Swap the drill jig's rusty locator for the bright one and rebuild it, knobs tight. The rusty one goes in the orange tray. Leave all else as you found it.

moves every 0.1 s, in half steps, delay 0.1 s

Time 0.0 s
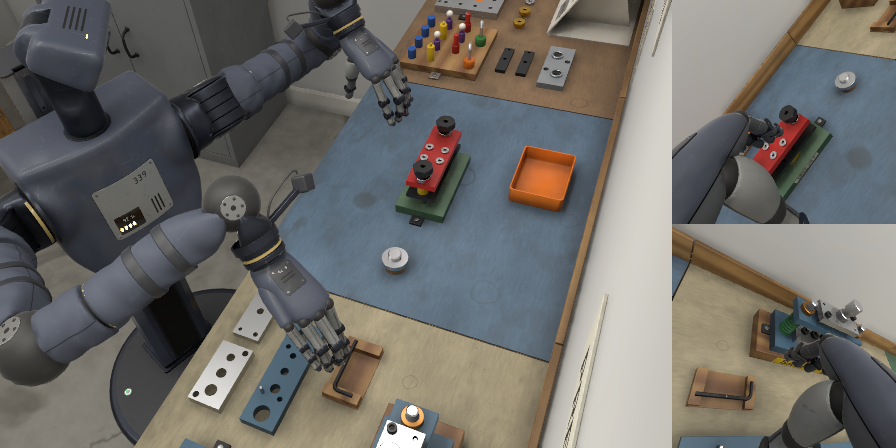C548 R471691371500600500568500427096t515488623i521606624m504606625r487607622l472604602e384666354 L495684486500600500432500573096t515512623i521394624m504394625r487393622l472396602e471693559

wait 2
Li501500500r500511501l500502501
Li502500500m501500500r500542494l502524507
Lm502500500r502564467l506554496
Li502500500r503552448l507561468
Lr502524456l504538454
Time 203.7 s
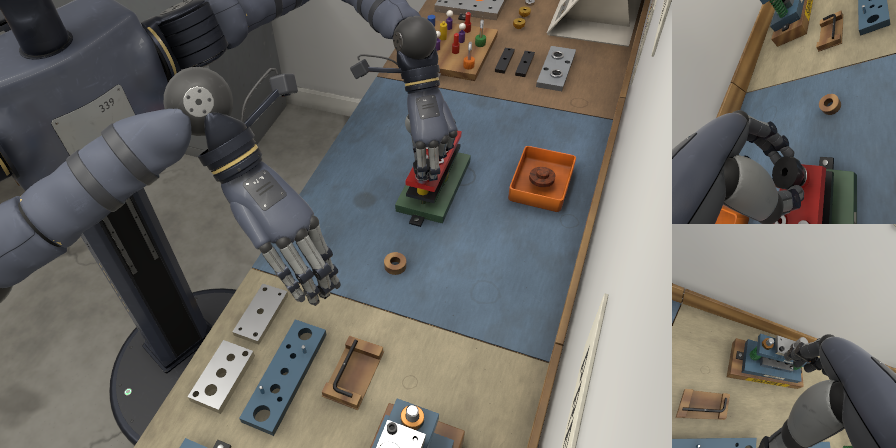C548 R470651371500600500568500427096t515488623i521606624m504606625r487607622l472604602e384627354 L517700460500600500491500600030t516475624i523430625m506430625r490457555l478458551e478649553

L500498496500594502500t499476493
L500498496500604502500t499477493e554462425
L500498496500590502500t499487497i499506499m500506498
L498498496500554502500t500499500i500501500m500501500
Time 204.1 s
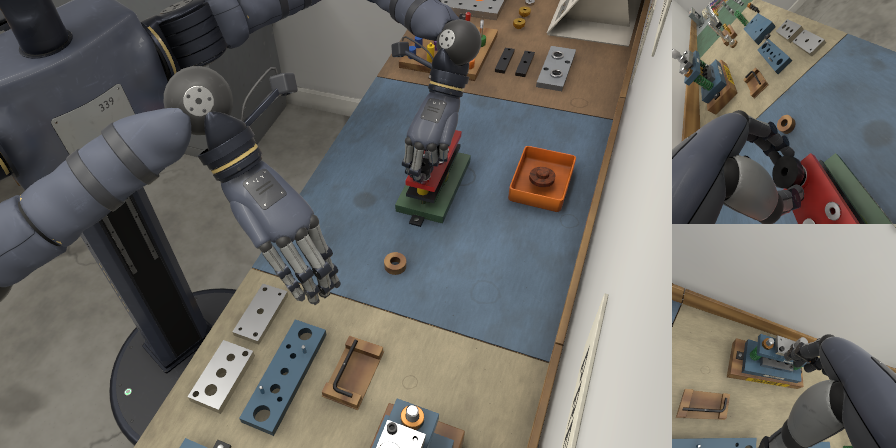C548 R471651371500600500568500427096t515488623i521606624m504606625r487607622l472604602e384626354 L517700460500600500564500577030t516475624i524430625m506430625r490457555l478458551e489642538

L498498496500524502500t500502500i500499500m500499500
Lt499502500i500497500m500497500
L498498498t499502500i500497500m500496500
L498498498502500500500m500497500
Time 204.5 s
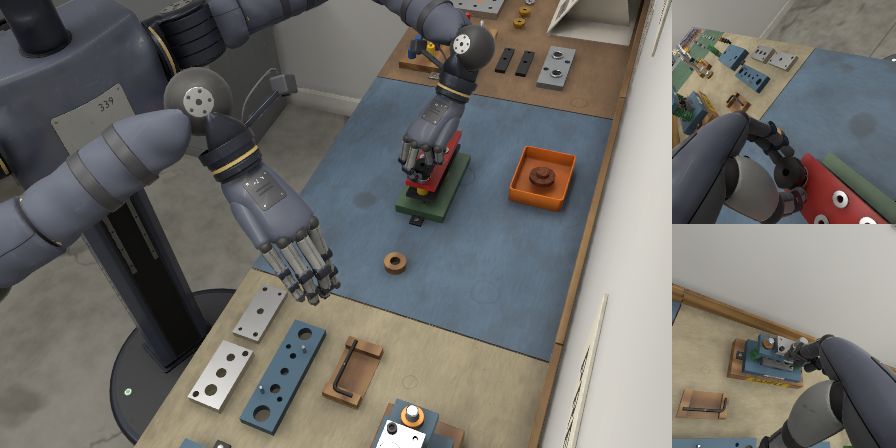C548 R470651371500600500568500427096t515488623i521606624m504606625r487607622l472604602e384626354 L517700460500600499572501570035t517478624i524428625m506428625r490457555l478458551e491641536

Lm500499500
Lt499501500
L498500500t498500499
hold
L498500500t499500500
Lt500499500
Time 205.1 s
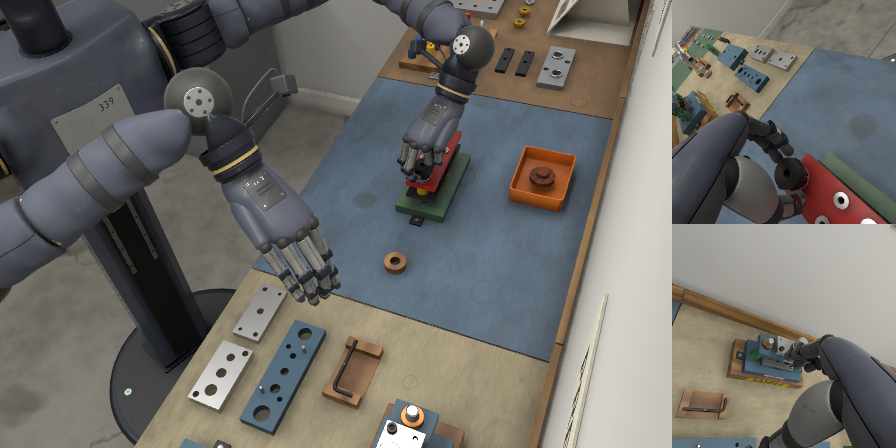C548 R470651371500600500568500427096t515488623i521606624m504606625r487607622l472604602e384626354 L517700459500600500572500570039t515481624i524427625m506426625r490457555l478458551e491641536

L498500502
hold
hold
L500500500500454500500t501499500
L500500500500408500500
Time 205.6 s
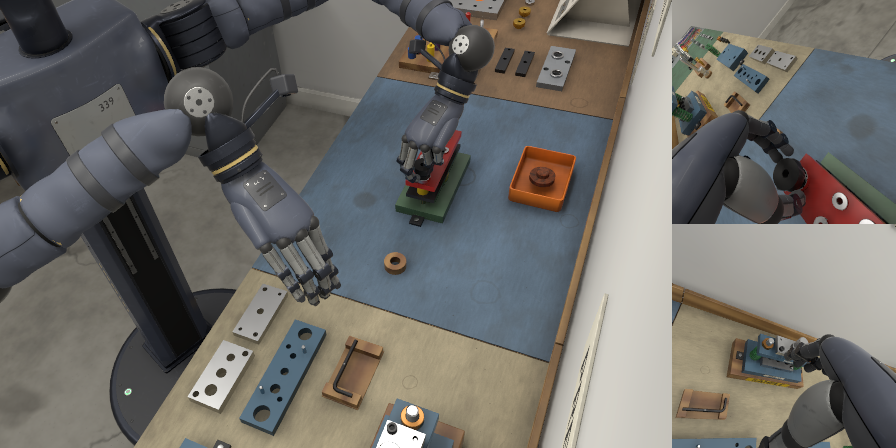C548 R471651371500600500568500427096t515488623i521606624m504606625r487607622l472604602e384626354 L517700459500600500561500579039t516480624i524427625m506426625r490457555l478458551e489642539

L498498502500398500500
L498498502498402500500t500501500r500501501l500501501e449534560
L498498498498410500500r500502504l500502503
L498498498500416500500t499501500l500501503e466526532
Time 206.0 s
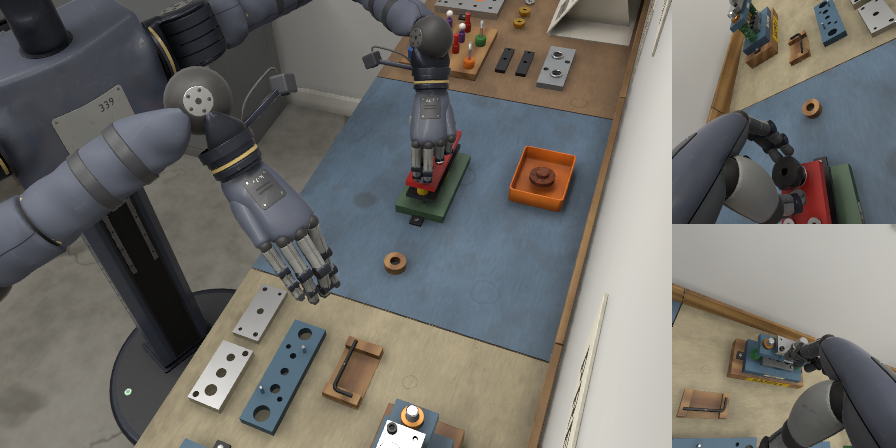C548 R470651372500600500568500427096t515488623i521606624m504606625r487607622l472604602e384627354 L517700460500600500500500600038t516480624i524427625m506426625r490457556l478458551e481647550

L500498498500418500500i500499500r500502507l501501506
L500500500500418500500l501501504
L500500502500418500500m500499500r500501504l500500503
L500500500500418500500r500500502l500500502
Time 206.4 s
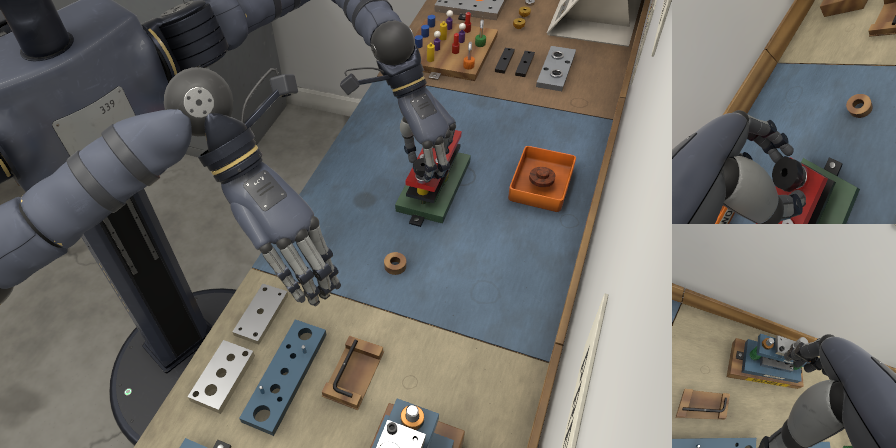C548 R470651371500600500568500427096t515488623i521606624m504606625r487607622l472604602e384627354 L516700460500600500442499581039t515481624i524426625m506426625r490460563l478460557e476651555

L500500498500414500500r500500502
L502500498500408500500l501501502
Re500498500 L502500498500402500500e558460431
L500500498500394500500r500500501
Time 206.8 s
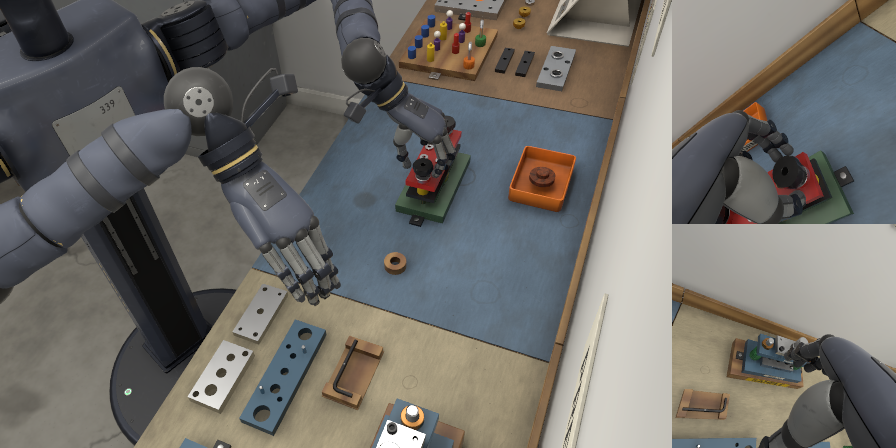C548 R470651371500600500568500427096t515488623i521606624m504606625r487607622l472604602e384627354 L516700460499600500402499518040t515481624i524426625m506425625r490460565l479461559e485645545

L502496500502390498500
L500502500502390500500e554460391
L500500500502390502500
L500500500502390502500t500497500i500503500m500503500e531480405
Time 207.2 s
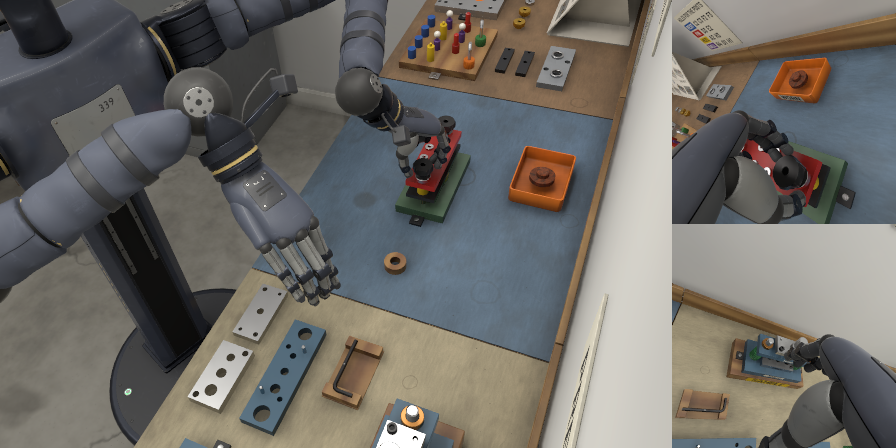C548 R470651371500600500568500427096t515488623i521606624m504606625r487607622l472604602e384626354 L517700459500600499420500439040t515481624i524426625m506425625r490460566l479461560e496637523

L500502500502390502500t500496500i500505500m500505500
L500500500502396502500t500496500m500505500e513484433
L498498500502428502500t500496500i500501500m500504500
L498496500500470500500t500496499i499503499m500502499
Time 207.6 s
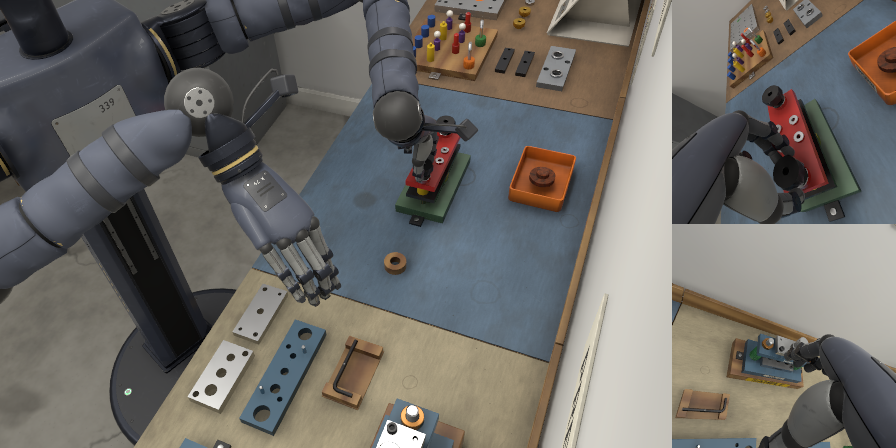C548 R471651371500600500568500427096t515488623i521606624m504606625r487607622l472604602e384627354 L517700459500600500480500402034t515478624i524429626m506429626r490460566l479461560e499634510

L498500500500530500500t502480495i499511497m500511496r500499498l500500498e497494512
L498500500500582500500t504467488i498518495m499517493r500500497
L498498500500604500500t502474492i499514497m500513495l501500497
L500498500500608500500t502474491i498515496m500514495r500500497
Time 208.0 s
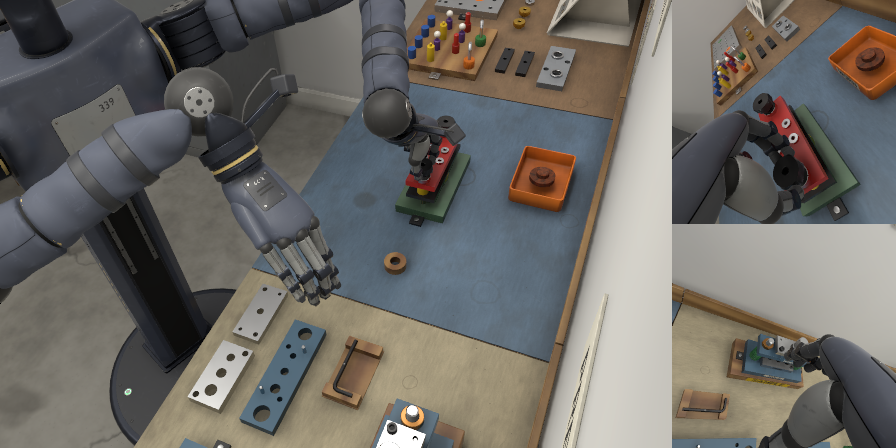C548 R470651371500600500568500427096t515488623i521606624m504606625r487607622l472604602e384626354 L517700460500600500437500422030t516475624i524430625m506430625r490460564l479461557e498634517

L500498500500610500500t501472491i498516496m500515495r500500497l501499497
L498498500498610500500
L498498500498608500500t501478493i498512497m499512496r500500497l500500498
L498500500500608500500t501484496i498509498m499509497l500500498
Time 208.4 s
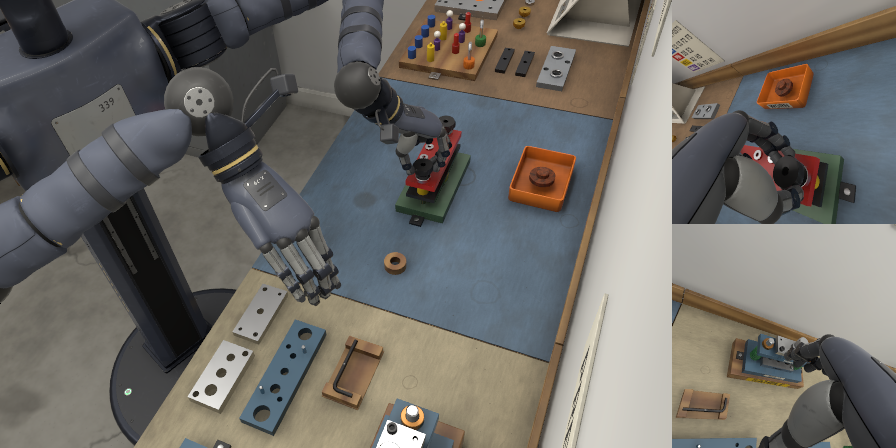C548 R471651371500600500568500427096t515488623i521606624m504606625r487607622l472604602e384626354 L517700460499600500400499494030t515475624i524431625m506430625r491460560l479460554e489641539

L498500498500604500500r499500497l500500498
L498500498500598500500i499509498m500509497l500499498
L498500500498592500500r500499498
L498500500498586500500t501486497i500508499m501508498l500499499
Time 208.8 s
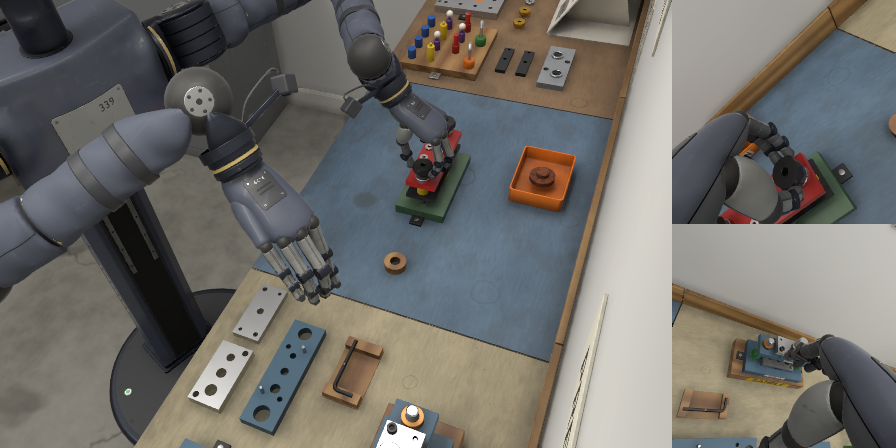C548 R471651371500600500568500427096t515488623i521606624m504606625r487607622l472604602e384626354 L517700460500600500423499564030t515476624i523431625m506430625r490460558l479460552e478649553

L498498498500582500500t502483496i499509498m500509497l500499499
L498498498500580500500t502482495r499499499
L498500498500582500500t502488497i499506498m500507497l500499499
L498500500500584500500t501489498i500505499m500505498r499499499
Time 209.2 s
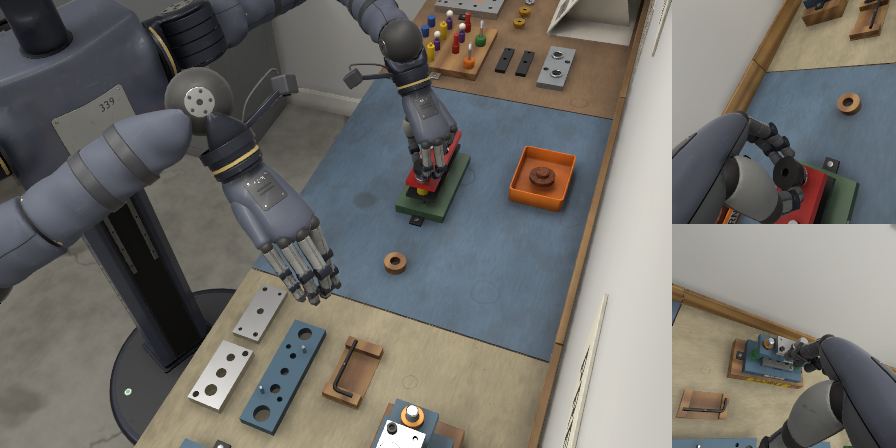C548 R471651371500600500568500427096t515488623i521606624m504606625r487607622l472604602e384626354 L517700460500600500466499594030t515476624i524431625m506431625r490459557l478459551e476649555

L498500500500586500500t501488497r500498499
L498498498498590500500t501484496i499507498m500507498
L496500498500598500500
L496500498500602500500t501486497i499506499
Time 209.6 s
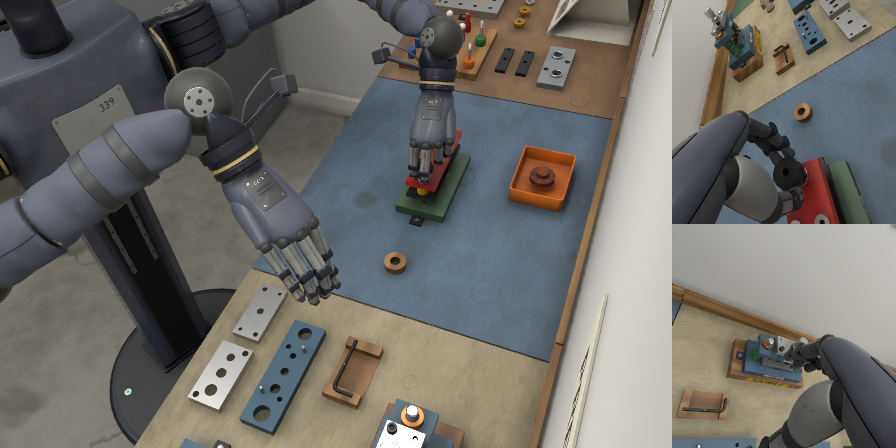C548 R471651371500600500568500427096t515488623i521606624m504606625r487607622l472604602e384626354 L517700460500600500532500595031t515476624i524431625m506430625r490457556l478458551e483646548

L498498498500576500500t500494499i500502500m500503499e537476440
L496498498500536500500t500501500i501499500m500499500
L496498500500476500500t499501500i500498500m500497500
L498500502500422500500t499502500i500496500m500496500
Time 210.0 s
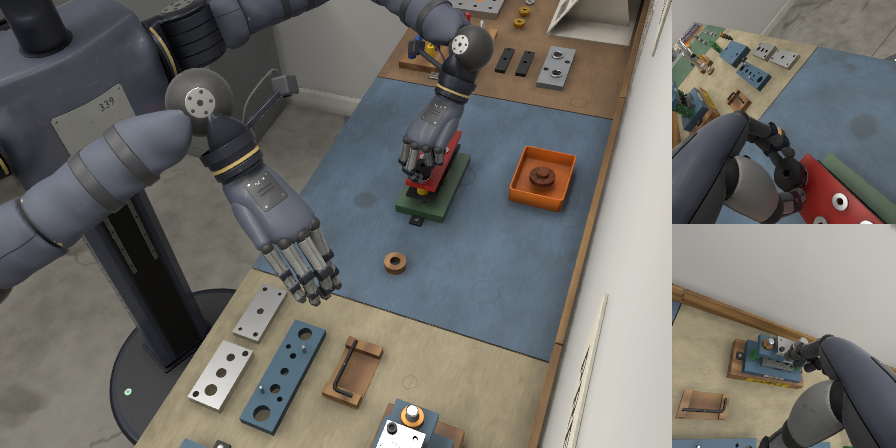C548 R471651371500600500568500427096t515488623i521606624m504606625r487607622l472604602e384626354 L517700459500600500563500578035t515480624i524430625m506430625r490457556l478458551e489642539

L498500502500402500500m500496500
L498498502500402500500m500498500e449532564
L498498500500408498500i500498500r500501501l500501501
L500498498498414498500m500499500r500502503
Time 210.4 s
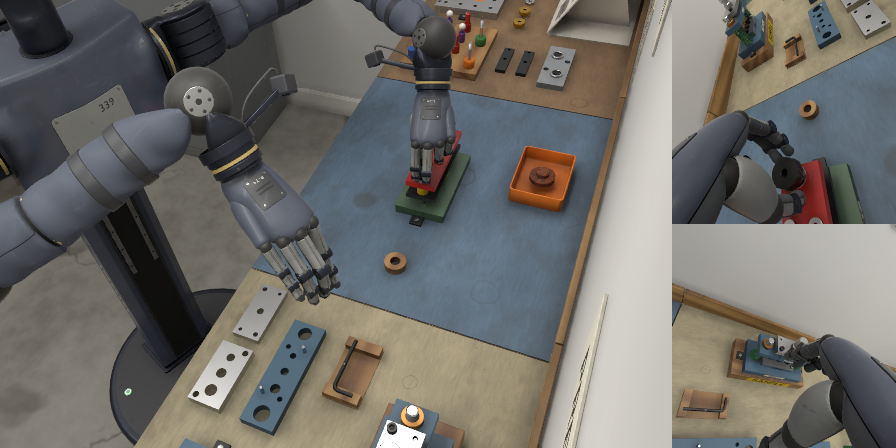C548 R470651371500600500568500427096t515488623i521606624m504606625r487607622l472604602e384627354 L517700460500600501495499600039t515480624i524427625m506427625r490457556l478458551e479648552

L500498498498418500500r500502507l501502505e475514523
L498500500500418500500r500502505l501501504
L500500500500418500500r500500502l501501506
L500500500500418500500r500500502l500501504
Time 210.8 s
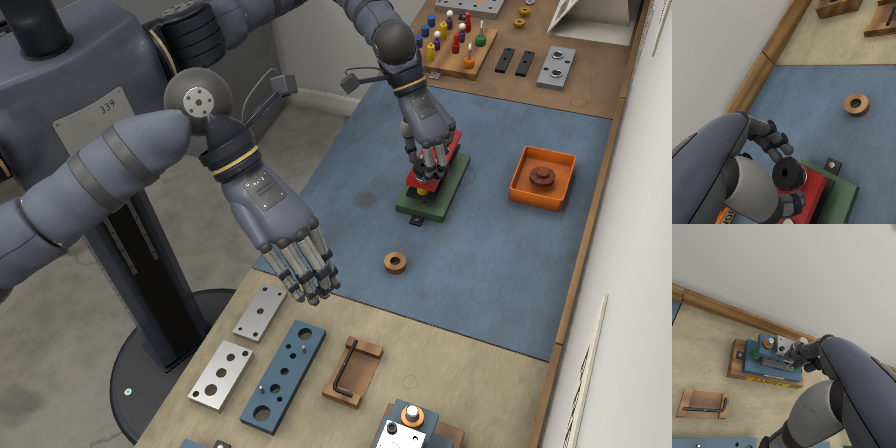C548 R470651371500600500568500427096t515488623i521606624m504606625r487607622l472604602e384627354 L516700460500600500444500583040t515480624i524426625m506426625r490460562l479460555e476650555

L500500498500414500500r500500502l500501504
L500500498500410500500l500500502
L502500498500404500500r500500502e553470437
Re498496498 L502500498500396500500r500500502e562458413
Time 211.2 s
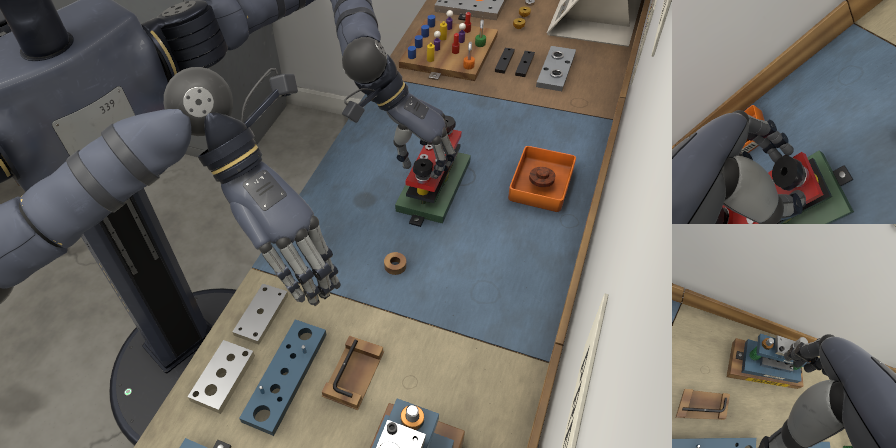C548 R470651371500600500568500427096t515488623i521606624m504606625r487607622l472604602e384627354 L516700460499600500402500522040t515480624i524426625m506426625r490460564l478461559e484646546

L500500500502390500500r500500502
L502498500502390500500
L500500500502390500500e543470396
L500500500502390502500t500498500i500502500m500501500
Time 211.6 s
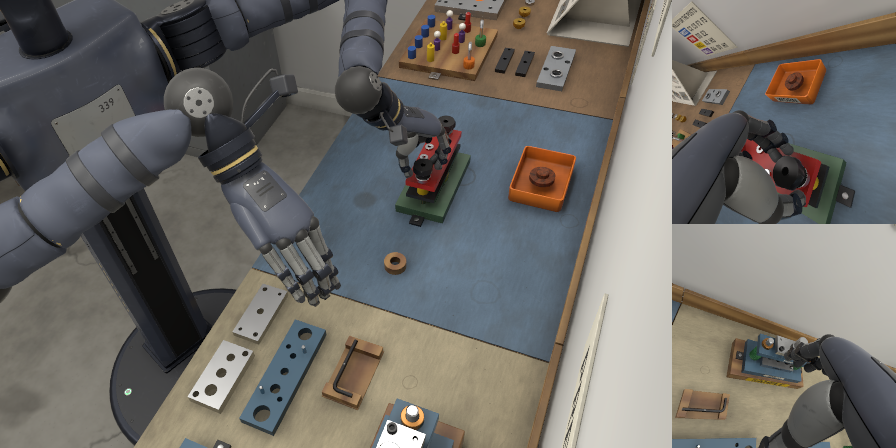C548 R470651371500600500568500427096t515488623i521606624m504606625r487607622l472604602e384627354 L517700459500600499418500443040t515480624i524426625m506426625r490460566l478461560e496638525

L500498500502390502500t500495500i500505500m500504500e524484417
L498500500502392502500e516476429
L498500500502424500500t500496500i500505500m500504500
L498498500502468500500i499502500m500501500e503492480
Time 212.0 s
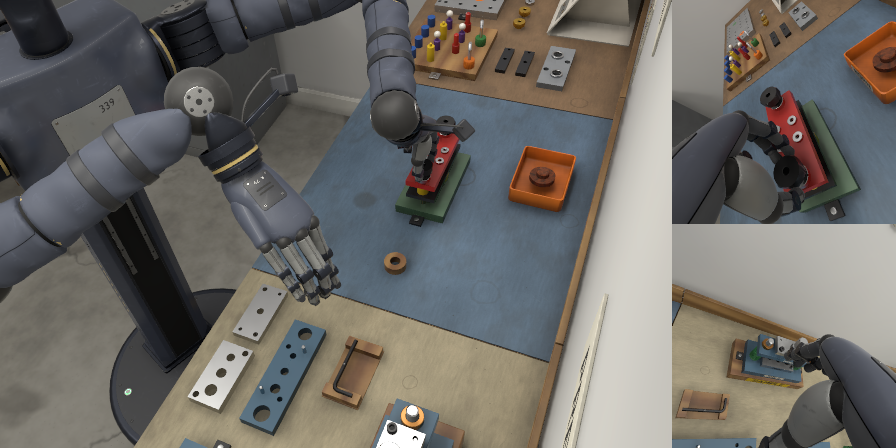C548 R471651371500600500568500427096t515488623i521606624m504606625r487607622l472604602e384626354 L517700459500600500473500404033t515477625i524429626m506429625r490460566l478461560e499635512

Lt502481495i498509498m500508497r500500498l501500498
Lt504467488i498516495m500514494r500500497
L500500500500502500500i498517495m500514494l501500497
L500500500500534500500t503471490m500513496r500500497
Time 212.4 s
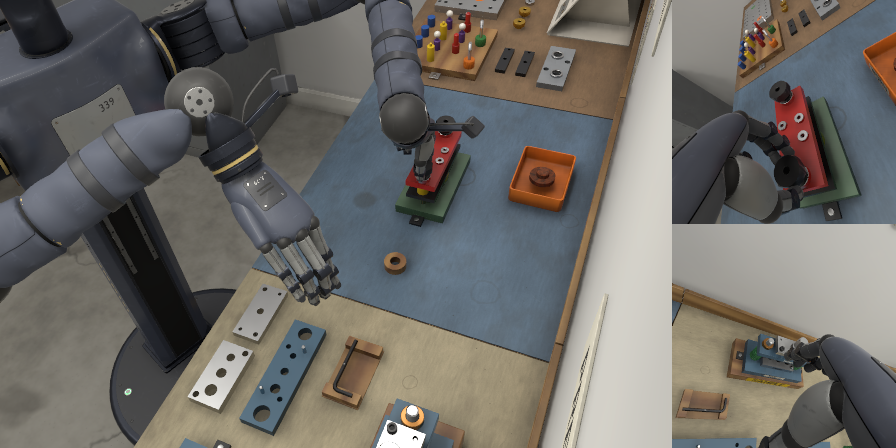C548 R470651371500600500568500427096t515488623i521606624m504606625r487607622l472604602e384626354 L517700459500600501480501402029t515474624i524430625m506430624r490460563l479460557e500634509

L500498502498578500500t503480494i498512497m500509497r500500497l500500498
L500498502498602500500t502483495i499511498m500508498l500500498e483496561
L500500500500608500500t502485496i499509498m500507498r500500497l500500498
L500500500500608500500t502483496i499510498l500499498
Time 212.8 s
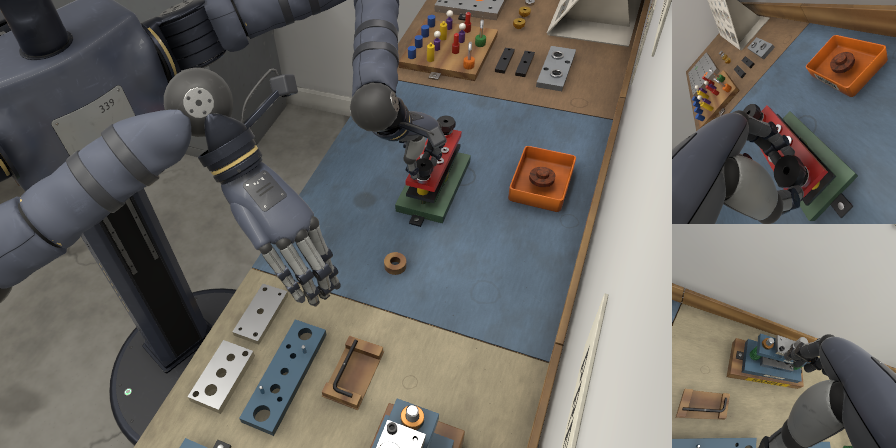C548 R470651371500600500568500427096t515488623i521606624m504606625r487607622l472604602e384627354 L516700460500600500429500430030t515475624i524430626m506430625r490460561l479460555e498634518

L502500498500608500500t502488497i499508498m500505499r500499497l500499498
L500500498500608500500l500499498
L500500498500608500500t502487497r500499498l500499498
L498500496500604500500l500499498
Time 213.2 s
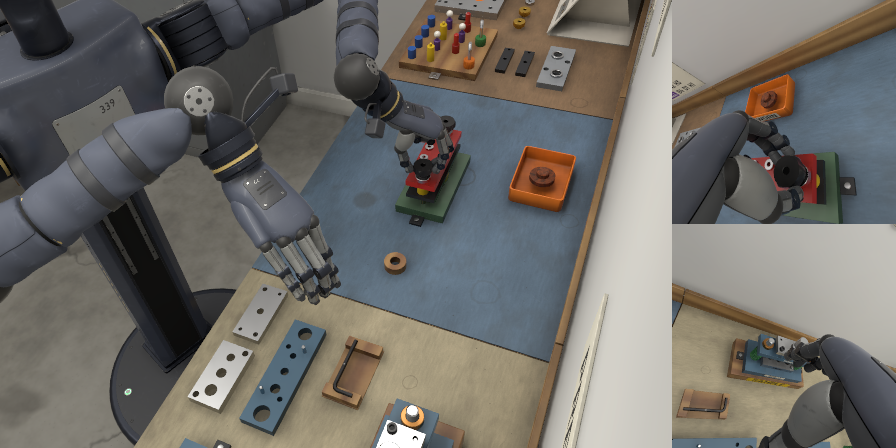C548 R471651372500600500568500427096t515488623i521606624m504606625r487607622l472604602e384627354 L517700460499600500401499515031t515476624i524430625m506430625r490459557l478459552e486645544

L498500496500598498500t502484496i499509498m500507498r499499499
L498500498498592500500t503481495i498511498m500508498
L498500498498586500500t503479494i498512497m500509497r499499499
L496500496500582500500t503478494r500499499
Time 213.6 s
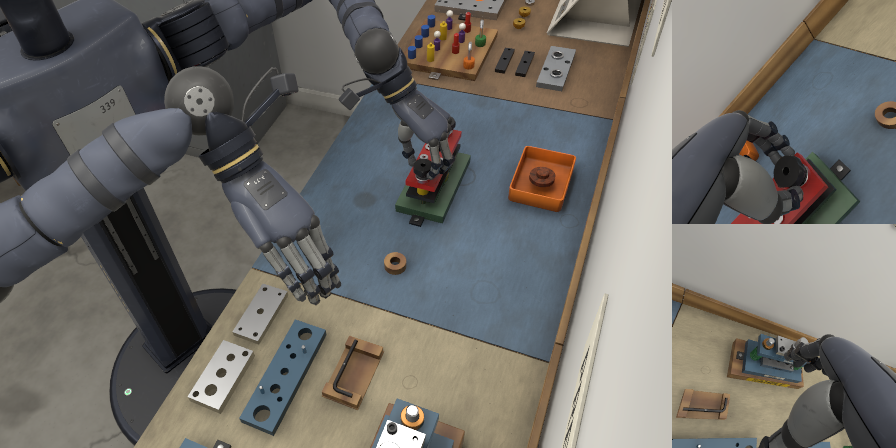C548 R471651372500600500568500427096t515488623i521606624m504606625r487607622l472604602e384627354 L517700460500600500428500570030t515475624i524430625m506430625r490458556l478458551e477650554

L496500496500580500500
L496500496500582500500t503479494
L496500498500582500500i499510498m500508498r500499500
L496500498500588502500t504480495
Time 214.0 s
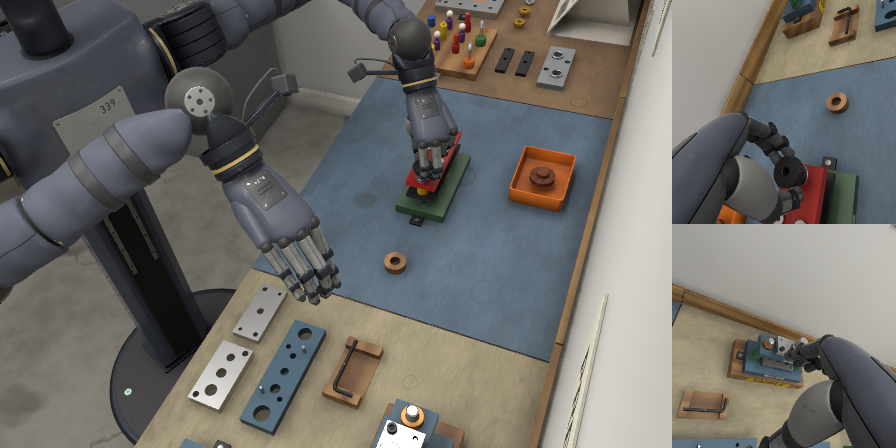C548 R471651371500600500568500427096t515488623i521606624m504606625r487607622l472604602e384627354 L517700460501600500482500598030t515476624i523430625m506431625r490457556l478458551e477650554

L496500498502594502500t503482496i499509498m500506498
L494500498502600500500t503481495i499510498m500507498e549464436
L494500498502606500500t502482496i499509498m500506498
L494500498502584502500t501491498i500504499m500503499e544468428
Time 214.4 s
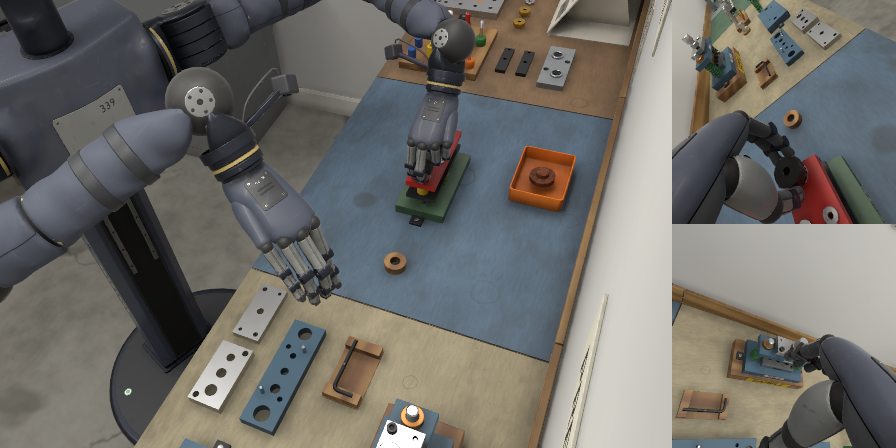C548 R471651371500600500568500427096t515488623i521606624m504606625r487607622l472604602e384626354 L517700460501600500551500586030t516476624i524430626m506431625r490457556l478458551e485645544

L494500498502546502500t499500500i500499500m500499500
L494500500502490500500t500501500i500498500m500498500
L496500502502432500500t499502500i500496500m500496500
L496500504502402500500t500502499i500496500m500495500
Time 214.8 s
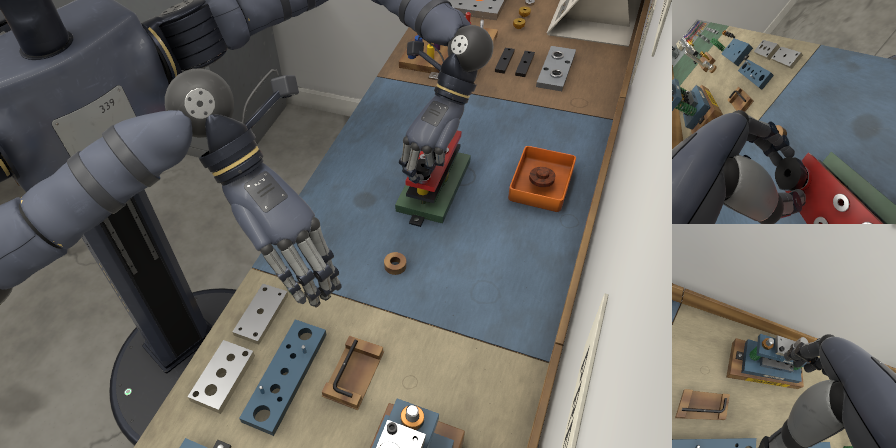C548 R471651371500600500568500427096t515488623i521606624m504606625r487607622l472604602e384626354 L517700459500600500555500583036t515480625i524428625m506430625r490457556l478458551e488643541

L496500504500398500500m500497500
L498498500500404500500r500501502l500501501
L498500498500412500500m500499500r500500504l501503503
L498500498500418500500r500501504l501502505e471520527
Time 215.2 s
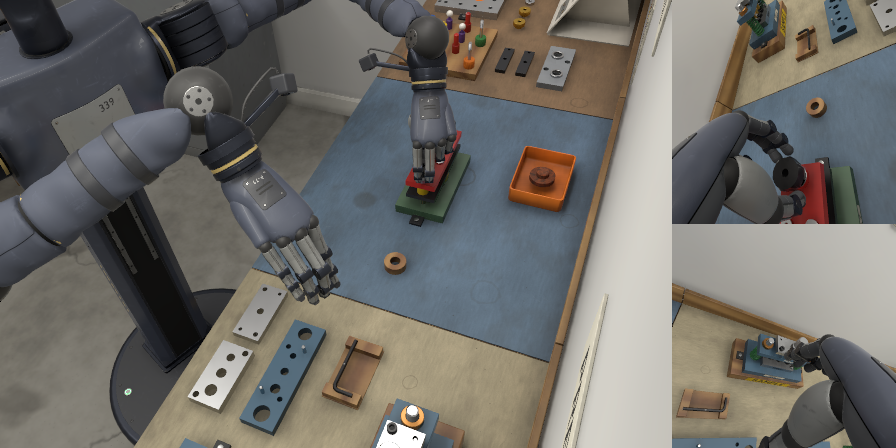C548 R470651371500600500568500427096t515488623i521606624m504606625r487607622l472604602e384626354 L517700460500600501486499599040t515481624i524426625m506426625r490458558l478460552e478649553

L500500500498418500500r500503504l500501503
L500500500500418500500r500503504l500500502
L500500500500418500500t500500501r500501504l500500502
L500498498500416500500r500499504
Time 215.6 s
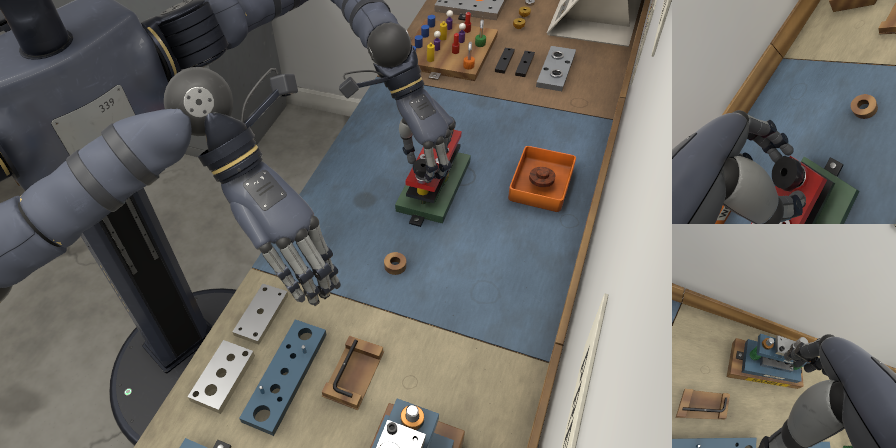C548 R470651371500600500568500427096t515488623i521606624m504606625r487607622l472604602e384626354 L516700460500600500437500578040t515481624i524426625m506426625r490460562l478461556e476650555

L500500498500412500500r500500502
L502500500500404500500r500500502l501500502
L502500500500396500500e560460419
L502500498502390500500
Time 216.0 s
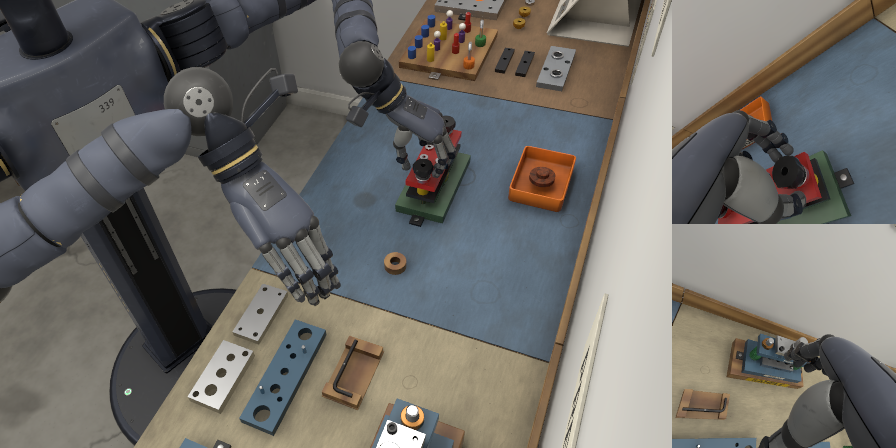C548 R470651371500600500568500427096t515488623i521606624m504606625r487607622l472604602e384626354 L516700460499600499402500519040t515481625i524426625m506426625r490460566l479461558e483646548

L502500498502390500500l500500501e560452391
L500500500502390500500l500500501
L500498502502390500500t500498500i500501500
L498500500502390502500t500494500i500505500m500504501e526484411
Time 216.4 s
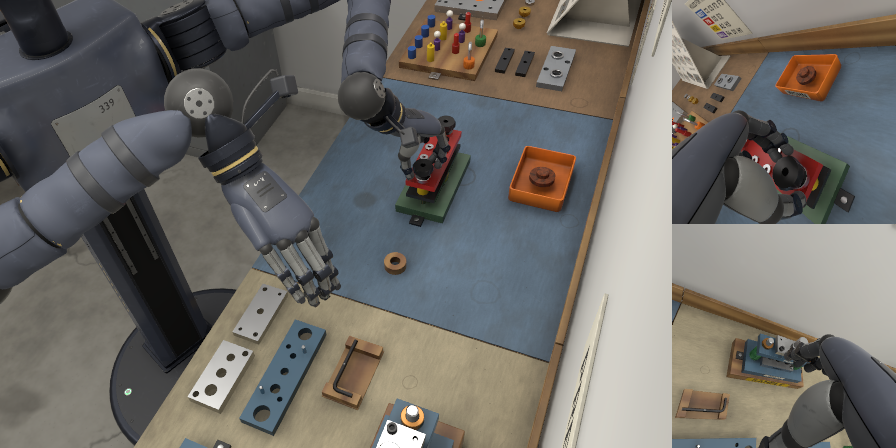C548 R470651371500600500568500427096t515488623i521606624m504606625r487607622l472604602e384627354 L517700459501600499420500440040t515481625i524426625m506426625r490460566l479461559e495637526

L498500500502390502500
L500498500502416502500t500495500i500505500m500504500e511490446
L500500500500456502500t500493498i499504499m500503499e503484474
L498500500500512500500t502481495i499510498m500508497r500500497l500500498
